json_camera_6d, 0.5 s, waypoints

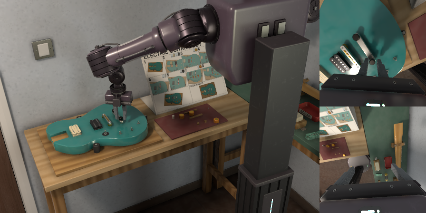R 509 -351 1748, 3 85 52, 93 -22 30, 110. L -172 44 1741, 3 85 53, 99 5 -15, 25. Base. Camera 1045, -3 -85 -52
{"right": {"position": [0.509, -0.351, 1.748], "rotation": [-0.375, -0.474, 0.797, 0.927, -0.223, 0.303], "gripper": 0.110}, "left": {"position": [-0.172, 0.044, 1.741], "rotation": [0.156, -0.525, 0.837, 0.987, 0.053, -0.151], "gripper": 0.025}, "base": [0.000, 0.000, 0.000]}

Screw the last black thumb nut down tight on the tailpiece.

{"right": {"position": [0.509, -0.350, 1.748], "rotation": [-0.375, -0.475, 0.796, 0.927, -0.223, 0.303], "gripper": 0.110}, "left": {"position": [-0.173, 0.045, 1.741], "rotation": [-0.321, -0.486, 0.813, 0.946, -0.197, 0.256], "gripper": 0.000}, "base": [0.000, 0.000, 0.000]}
